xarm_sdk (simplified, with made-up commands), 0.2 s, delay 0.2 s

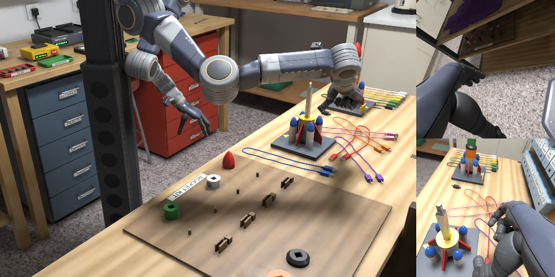R 605 -152 955, -31 29 -91, 69 72 -1, 37, tips 15 11 113, 15 82 114, 6 44 74, -10 41 63, -22 41 57. L 125 254 650, 0 0 -100, -100 0 0, 96, tips 15 12 123, 21 -106 124, 4 -106 125, -13 -107 122, -28 -104 102. Base. Camera 417 -1309 1428, -13 88 -45, 99 14 -1
right.set_servo_cartesian([604.5, -152.3, 955.4, -179.4, -25.2, 136.0])
right.set_gripper_position(327)
right.move_thumb(15.3, 11.2, 113.1)
right.move_index(14.8, 82.4, 114.2)
right.move_middle(6.1, 43.7, 73.7)
right.move_ring(-10.2, 41.4, 62.7)
right.move_little(-22.1, 40.9, 56.8)
left.set_servo_cartesian([124.7, 253.7, 650.1, 179.9, 0.2, -90.2])
left.set_gripper_position(850)
left.move_thumb(15.1, 12.0, 123.1)
left.move_index(21.1, -105.7, 124.2)
left.move_middle(4.0, -106.2, 125.3)
left.move_ring(-12.6, -106.9, 121.5)
left.move_little(-28.2, -104.4, 102.2)
base.move(0.0, 0.0, 0.0)

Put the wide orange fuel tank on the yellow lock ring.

right.set_servo_cartesian([627.8, -175.3, 975.8, -179.4, -25.0, 135.9])
right.set_gripper_position(329)
right.move_thumb(15.3, 10.8, 113.0)
right.move_index(14.7, 82.6, 114.2)
right.move_middle(6.1, 43.7, 74.1)
right.move_ring(-10.2, 40.4, 65.0)
right.move_little(-21.2, 39.9, 58.4)
left.set_servo_cartesian([124.5, 253.8, 650.2, 179.9, 0.1, -90.2])
base.move(-0.1, 0.1, 0.0)
